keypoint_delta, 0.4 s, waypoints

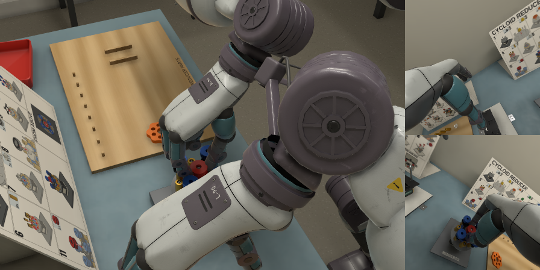R -6 611 532, -2 100 0, -93 -2 -37, 10, tips 22 34 154, 24 74 156, 9 55 86. L -11 491 268, 0 100 0, 93 0 37, 119, tips 22 14 152, 30 -130 154, 6 -130 154. Camera 1538, 1 72 70, 100 -1 0

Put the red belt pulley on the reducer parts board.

R500496500491500496509500504t502522494i504479492m500500499 L500500500
